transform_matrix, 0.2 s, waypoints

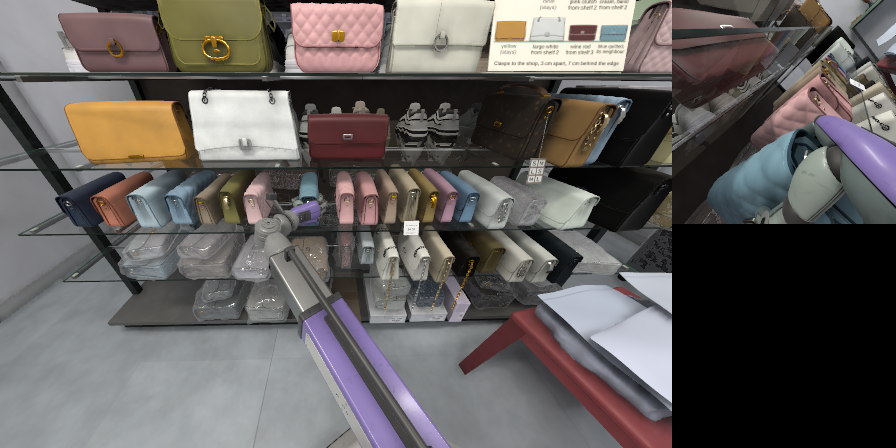R 752 236 748, 100 4 -9, 4 -100 4, 63, tips 15 2 122, 21 82 123, 4 78 123, -13 78 119, -28 92 103. Base. Head -2 33. Camera 45 169 1102, 84 -3 -55, -3 -100 0
matrix: 0.084 0.042 0.996 0.752 0.041 -0.998 0.039 0.236 0.996 0.038 -0.086 0.748; gripper: 0.063; thumb: 0.015 0.002 0.122; index: 0.021 0.082 0.123; middle: 0.004 0.078 0.123; ring: -0.013 0.078 0.119; little: -0.028 0.092 0.103
base: 0.000 0.000 0.000
head: -0.031 0.580

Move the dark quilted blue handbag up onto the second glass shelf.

matrix: 0.083 0.044 0.996 0.752 0.041 -0.998 0.041 0.236 0.996 0.037 -0.085 0.748; gripper: 0.039; thumb: 0.016 0.025 0.121; index: 0.021 0.068 0.122; middle: 0.004 0.073 0.121; ring: -0.013 0.076 0.119; little: -0.028 0.091 0.103
head: -0.032 0.580
